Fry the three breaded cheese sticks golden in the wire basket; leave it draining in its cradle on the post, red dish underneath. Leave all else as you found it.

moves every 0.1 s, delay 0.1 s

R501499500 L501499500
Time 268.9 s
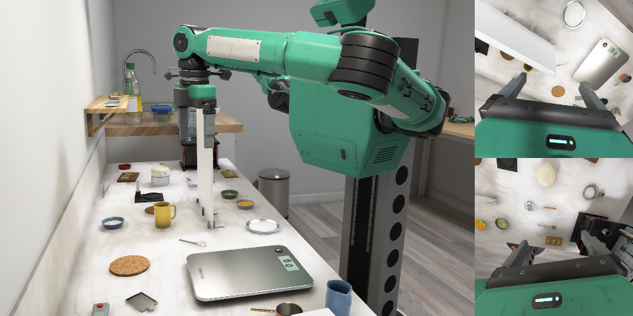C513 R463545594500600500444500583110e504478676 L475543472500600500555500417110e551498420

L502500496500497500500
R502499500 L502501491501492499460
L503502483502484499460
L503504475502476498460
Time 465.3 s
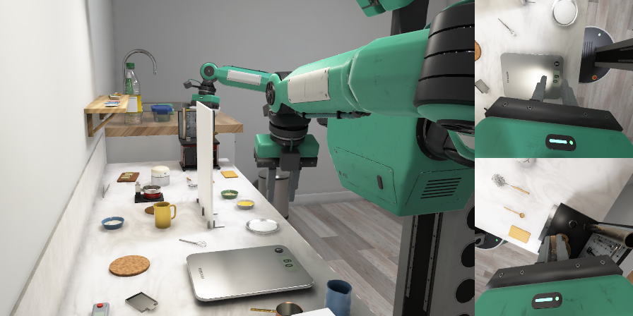C513 R464558632484597481424500565011e564521634 L520563436497597525599501510030e551498334

hold
hold
hold
hold
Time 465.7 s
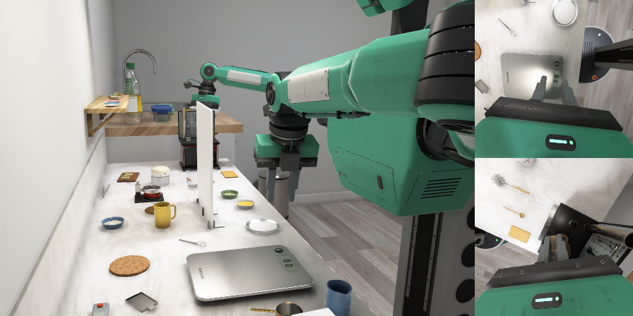C513 R464558632484597481424500565011e564521634 L520563436497597525599501510030e551498334

hold
hold
hold
hold
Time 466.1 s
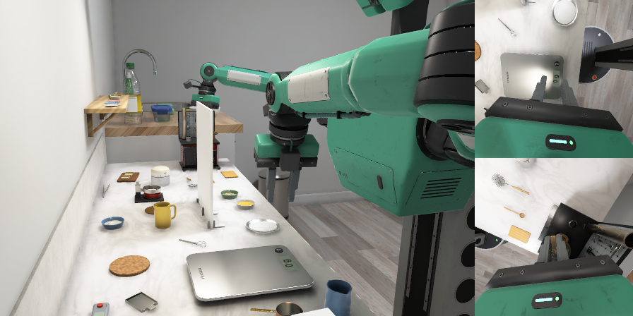C513 R464558632484597481424500565011e564521634 L520563436497597525599501510030e551498334

hold
hold
hold
hold
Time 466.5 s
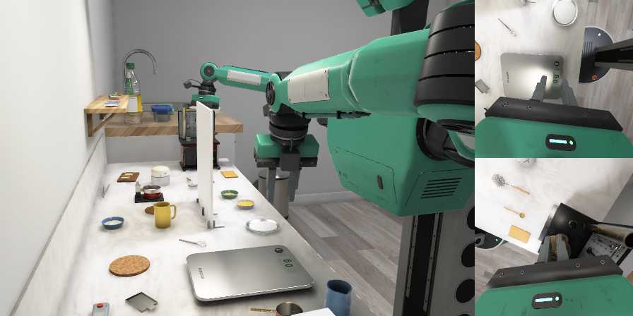C513 R464558632484597481424500565011e564521634 L520563436497597525599501510030e551498334

hold
hold
hold
hold
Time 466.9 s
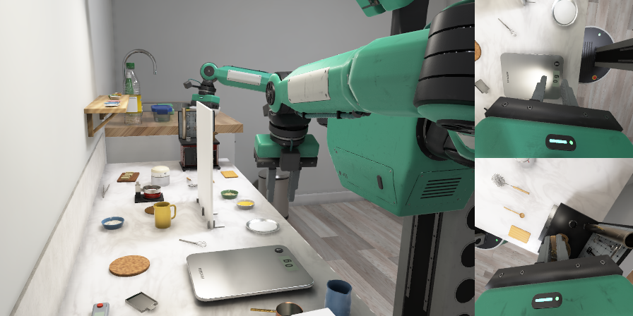C513 R464558632484597481424500565011e564521634 L520563436497597525599501510030e551498334

hold
hold
hold
hold
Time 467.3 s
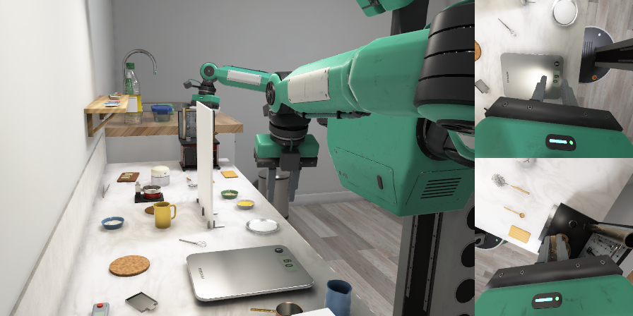C513 R464558632484597481424500565011e564521634 L520563436497597525599501510030e551498334

hold
hold
hold
hold
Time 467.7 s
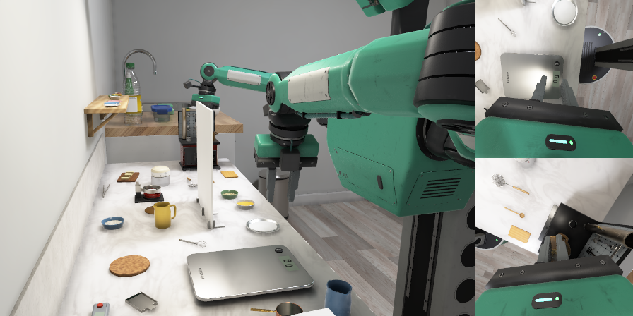C513 R464558632484597481424500565011e564521634 L520563436497597525599501510030e551498334

hold
hold
hold
hold
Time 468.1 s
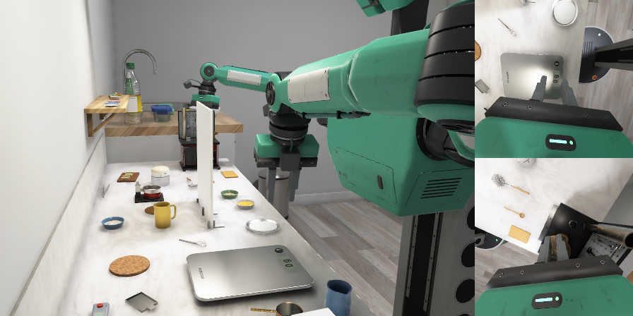C513 R464558632484597481424500565011e564521634 L520563436497597525599501510030e551498334

hold
hold
hold
hold
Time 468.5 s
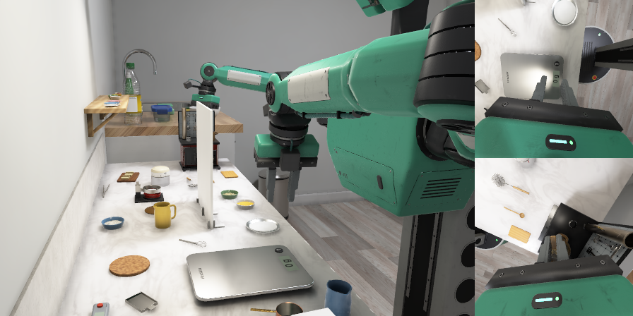C513 R464558632484597481424500565011e564521634 L520563436497597525599501510030e551498334

hold
hold
hold
hold
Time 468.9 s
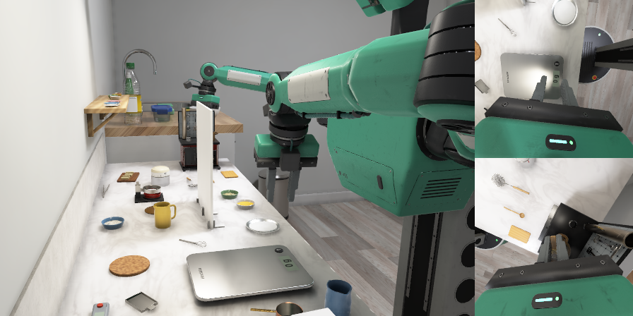C513 R464558632484597481424500565011e564521634 L520563436497597525599501510030e551498334

hold
hold
hold
hold
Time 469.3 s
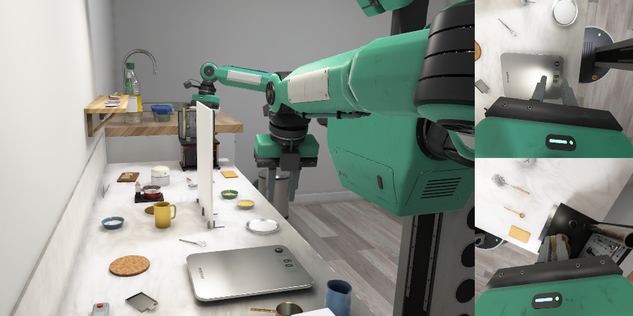C513 R464558632484597481424500565011e564521634 L520563436497597525599501510030e551498334

hold
hold
hold
hold
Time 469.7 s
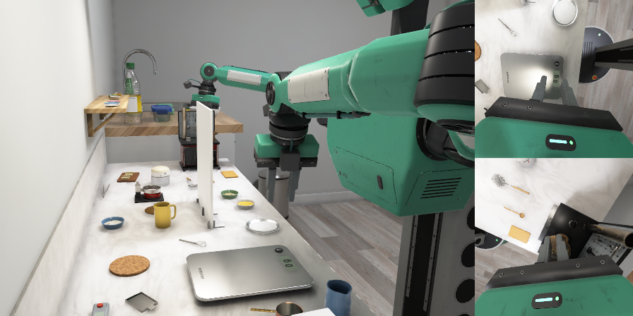C513 R464558632484597481424500565011e564521634 L520563436497597525599501510030e551498334

hold
hold
hold
hold
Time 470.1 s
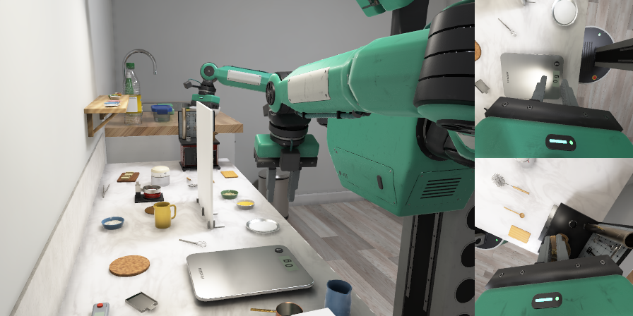C513 R464558632484597481424500565011e564521634 L520563436497597525599501510030e551498334

hold
hold
hold
hold
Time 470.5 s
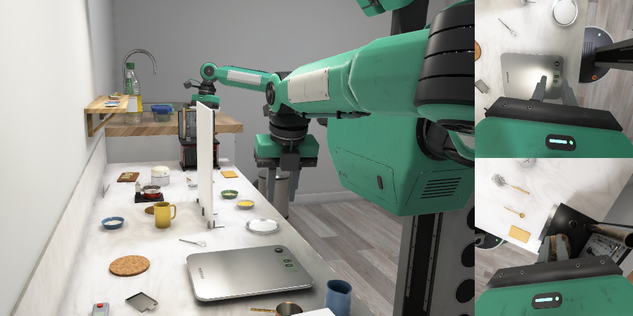C513 R464558632484597481424500565011e564521634 L520563436497597525599501510030e551498334

hold
hold
hold
hold
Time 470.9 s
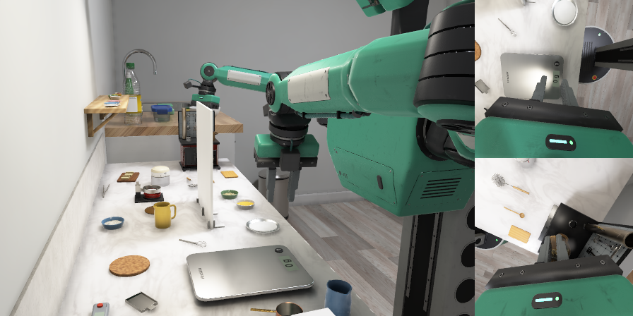C513 R464558632484597481424500565011e564521634 L520563436497597525599501510030e551498334

hold
hold
hold
hold
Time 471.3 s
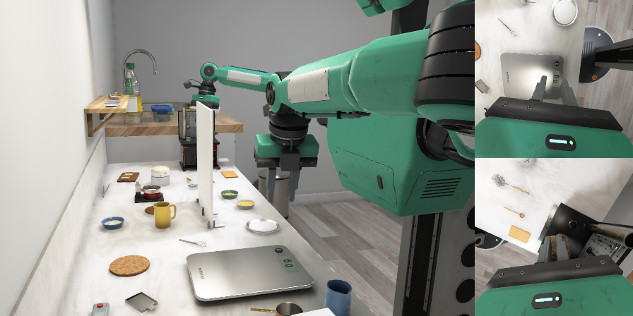C513 R464558632484597481424500565011e564521634 L520563436497597525599501510030e551498334

hold
hold
hold
hold
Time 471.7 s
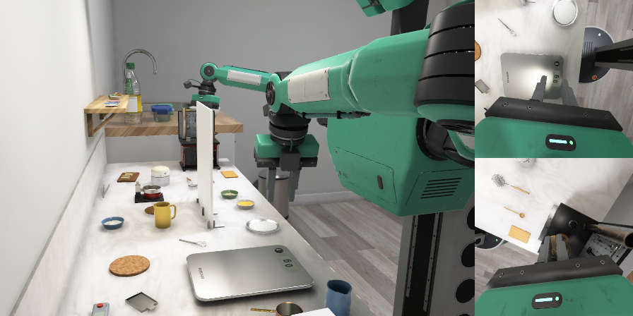C513 R464558632484597481424500565011e564521634 L520563436497597525599501510030e551498334

hold
hold
hold
hold
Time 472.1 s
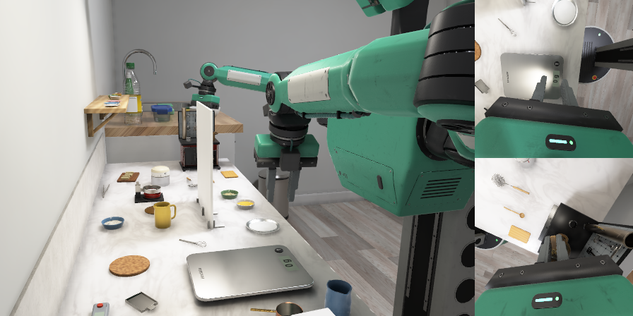C513 R464558632484597481424500565011e564521634 L520563436497597525599501510030e551498334

hold
hold
hold
hold
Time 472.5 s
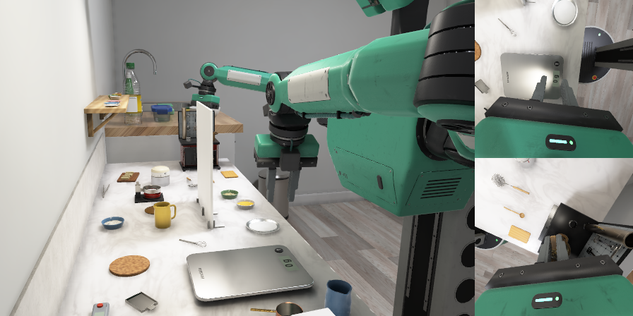C513 R464558632484597481424500565011e564521634 L520563436497597525599501510030e551498334

hold
hold
hold
hold
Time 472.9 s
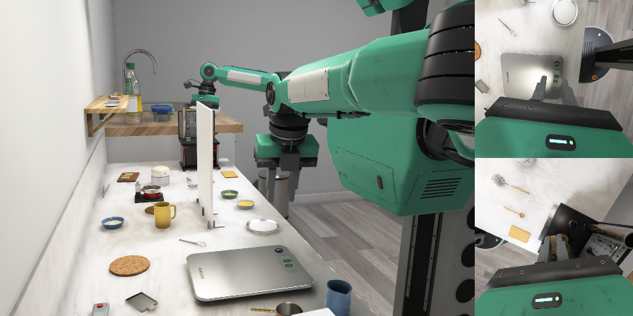C513 R464558632484597481424500565011e564521634 L520563436497597525599501510030e551498334

hold
hold
hold
hold
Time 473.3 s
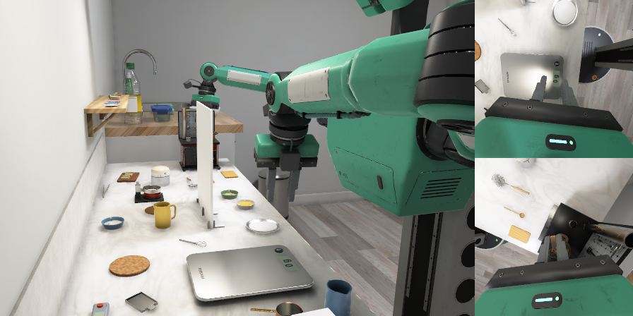C513 R464558632484597481424500565011e564521634 L520563436497597525599501510030e551498334

hold
hold
hold
hold
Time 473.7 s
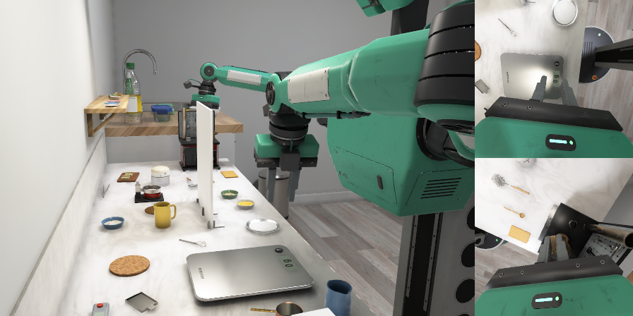C513 R464558632484597481424500565011e564521634 L520563436497597525599501510030e551498334

hold
hold
hold
hold
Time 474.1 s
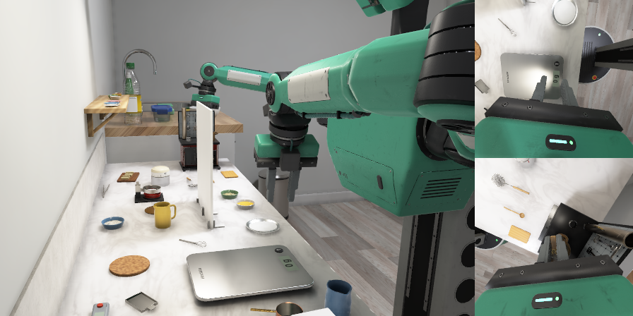C513 R464558632484597481424500565011e564521634 L520563436497597525599501510030e551498334

hold
hold
hold
hold
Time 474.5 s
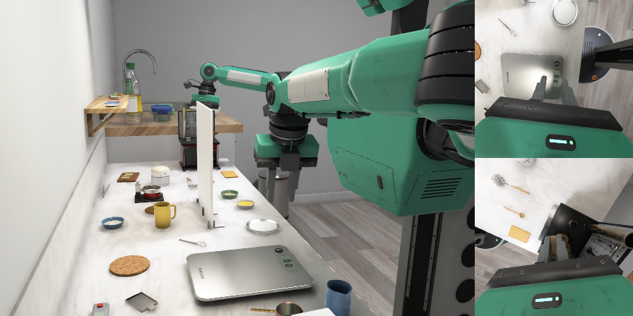C513 R464558632484597481424500565011e564521634 L520563436497597525599501510030e551498334

hold
hold
hold
hold
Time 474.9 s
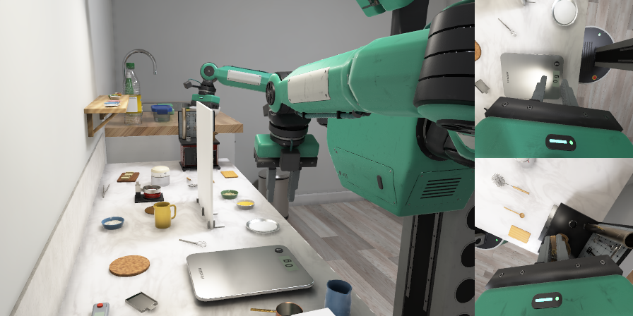C513 R464558632484597481424500565011e564521634 L520563436497597525599501510030e551498334

hold
hold
hold
hold
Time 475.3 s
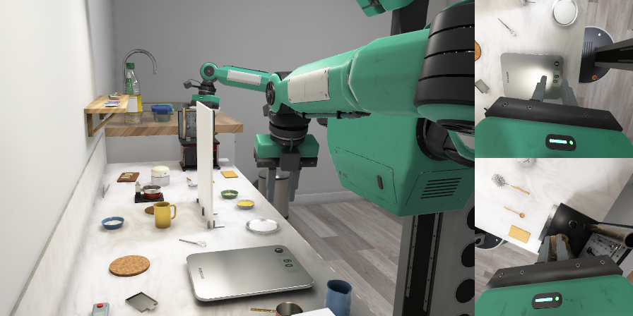C513 R464558632484597481424500565011e564521634 L520563436497597525599501510030e551498334

hold
hold
hold
hold
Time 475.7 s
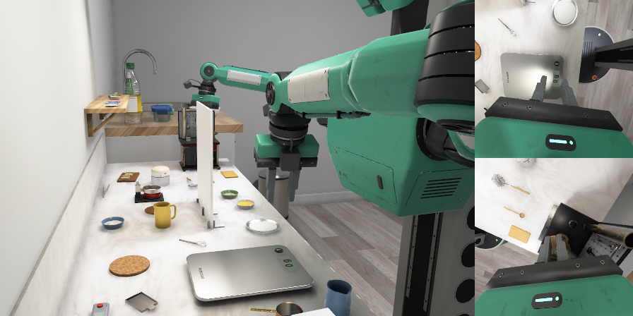C513 R464558632484597481424500565011e564521634 L520563436497597525599501510030e551498334

hold
hold
hold
hold
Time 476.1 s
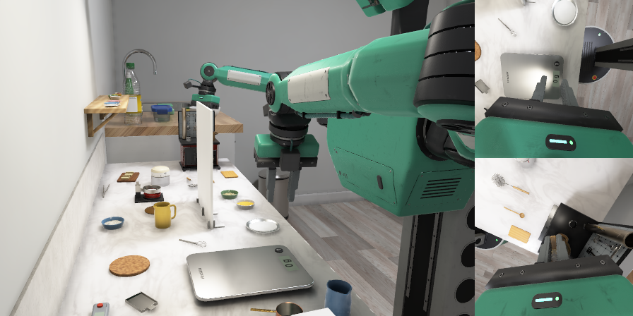C513 R464558632484597481424500565011e564521634 L520563436497597525599501510030e551498334

hold
hold
hold
hold
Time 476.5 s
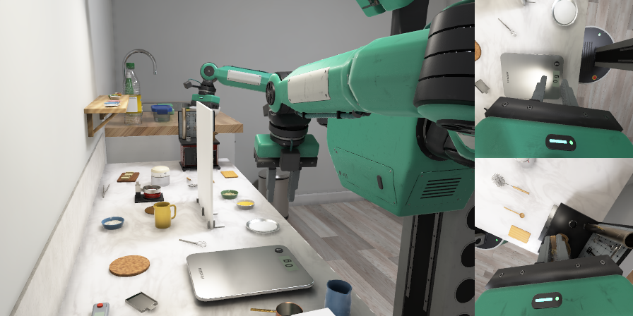C513 R464558632484597481424500565011e564521634 L520563436497597525599501510030e551498334

hold
hold
hold
hold
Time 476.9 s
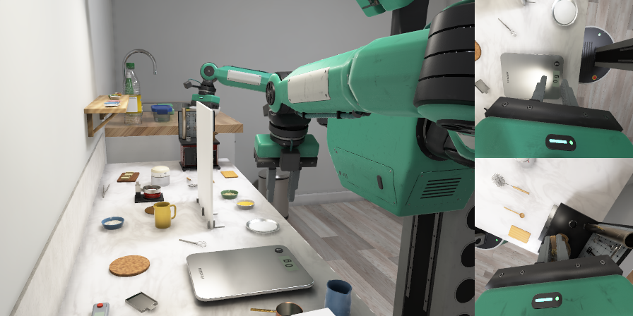C513 R464558632484597481424500565011e564521634 L520563436497597525599501510030e551498334

hold
hold
hold
hold
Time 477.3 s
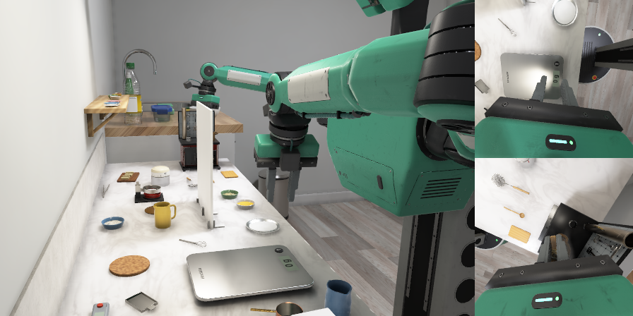C513 R464558632484597481424500565011e564521634 L520563436497597525599501510030e551498334

hold
hold
hold
hold
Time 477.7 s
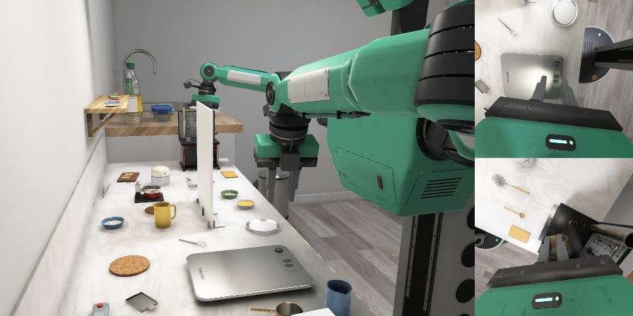C513 R464558632484597481424500565011e564521634 L520563436497597525599501510030e551498334

hold
hold
hold
hold
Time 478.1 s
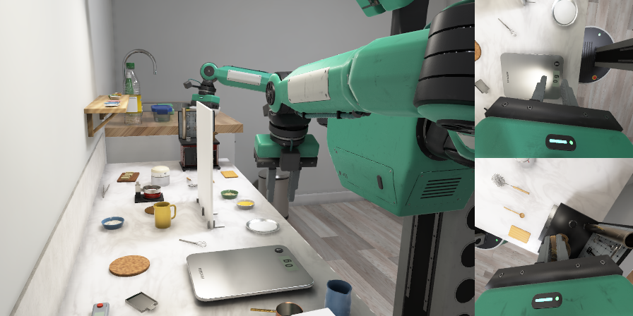C513 R464558632484597481424500565011e564521634 L520563436497597525599501510030e551498334

hold
hold
hold
hold
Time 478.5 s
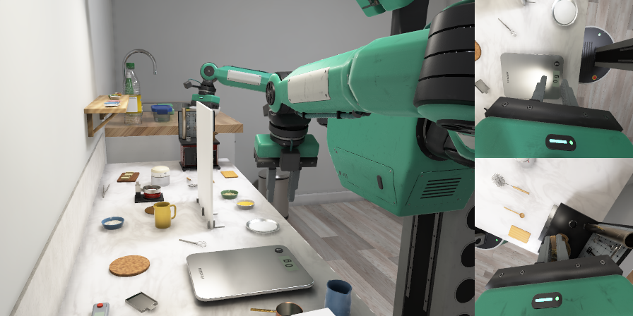C513 R464558632484597481424500565011e564521634 L520563436497597525599501510030e551498334

hold
hold
hold
hold
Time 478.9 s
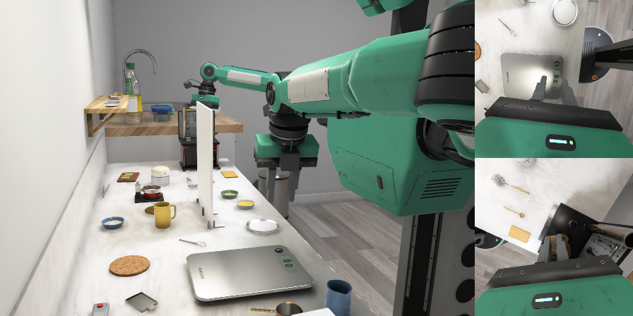C513 R464558632484597481424500565011e564521634 L520563436497597525599501510030e551498334

hold
hold
hold
hold
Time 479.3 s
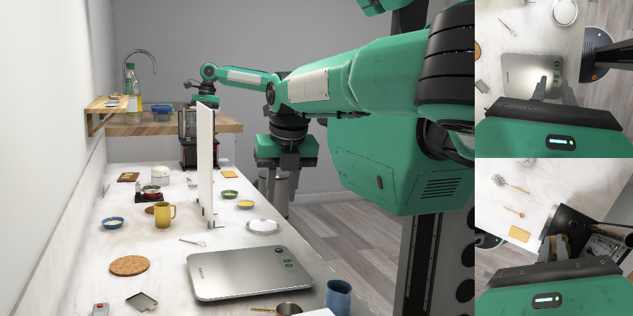C513 R464558632484597481424500565011e564521634 L520563436497597525599501510030e551498334

hold
hold
hold
hold
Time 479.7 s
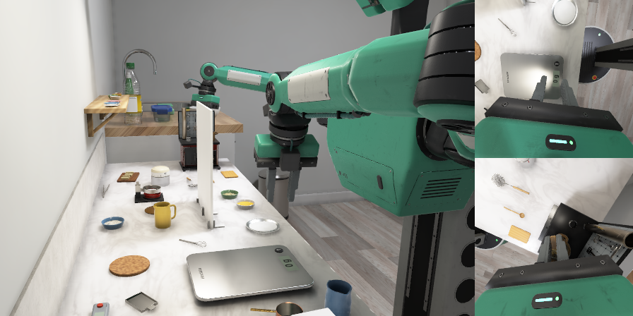C513 R464558632484597481424500565011e564521634 L520563436497597525599501510030e551498334

hold
hold
hold
hold
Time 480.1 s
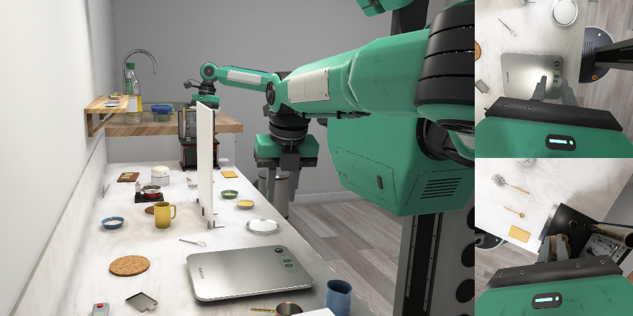C513 R464558632484597481424500565011e564521634 L520563436497597525599501510030e551498334

hold
hold
hold
hold
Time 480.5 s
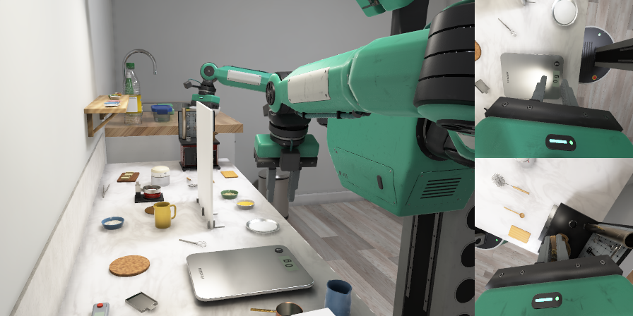C513 R464558632484597481424500565011e564521634 L520563436497597525599501510030e551498334

hold
hold
hold
hold
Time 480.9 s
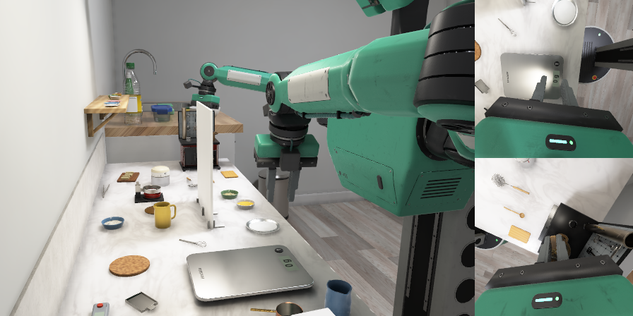C513 R464558632484597481424500565011e564521634 L520563436497597525599501510030e551498334

hold
hold
hold
hold
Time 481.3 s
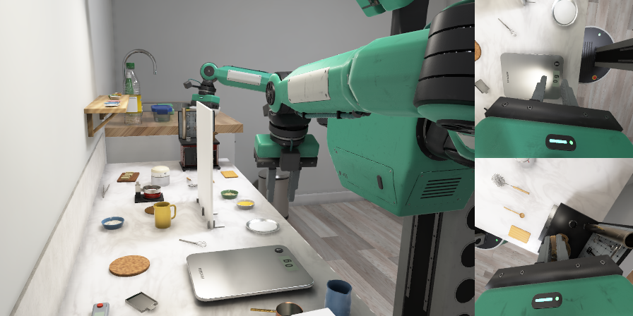C513 R464558632484597481424500565011e564521634 L520563436497597525599501510030e551498334

hold
hold
hold
hold
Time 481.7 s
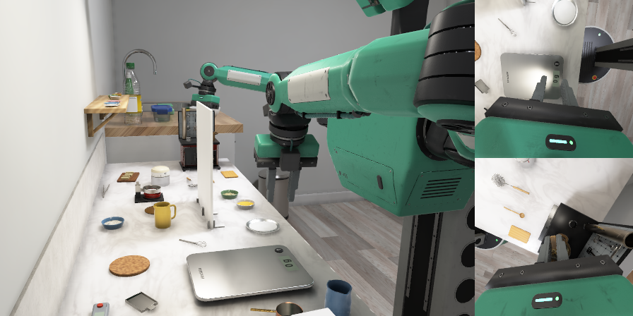C513 R464558632484597481424500565011e564521634 L520563436497597525599501510030e551498334

hold
hold
hold
hold
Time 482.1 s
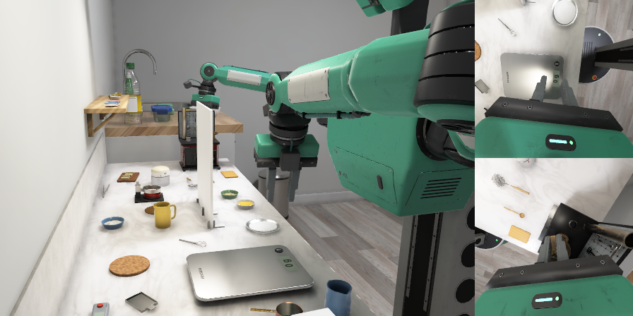C513 R464558632484597481424500565011e564521634 L520563436497597525599501510030e551498334

hold
hold
hold
hold
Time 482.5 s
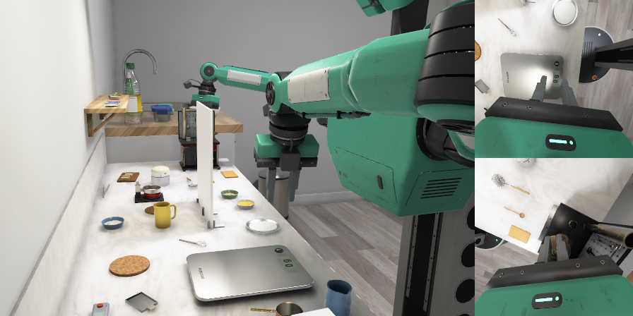C513 R464558632484597481424500565011e564521634 L520563436497597525599501510030e551498334

hold
hold
hold
hold
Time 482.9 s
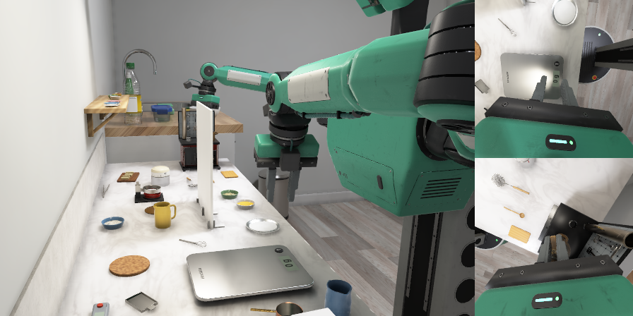C513 R464558632484597481424500565011e564521634 L520563436497597525599501510030e551498334

hold
hold
hold
hold
